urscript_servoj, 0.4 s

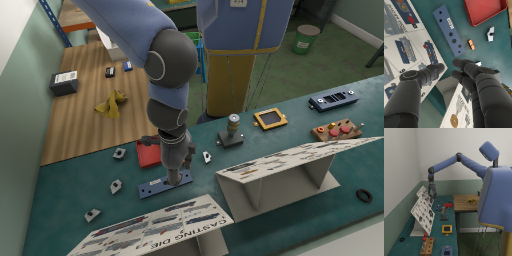R joints 119 37 -127 100 -68 19 -19, 798 -280 191, 0 0 -100, -98 22 0, 15, tips 0 -19 177, 15 18 179, -15 18 179. Torso joints 696. Base. Camera 1044 -218 721, -60 -5 -80, -1 100 -5
servoj([2.0809, 0.6505, -2.2253, 1.7432, -1.1816, 0.3376, -0.3260])
rq_move(231)
set_thumb([0.000, -0.019, 0.177])
set_index([0.015, 0.018, 0.179])
set_middle([-0.015, 0.018, 0.179])
set_torso([0.696])
set_base([0.000, 0.000, 0.0000])

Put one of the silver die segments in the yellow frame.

servoj([2.0493, 0.7317, -2.2590, 1.6323, -1.2000, 0.3185, -0.7948])
rq_move(230)
set_index([0.015, 0.018, 0.178])
set_middle([-0.015, 0.018, 0.178])
set_base([0.000, 0.000, 0.0003])
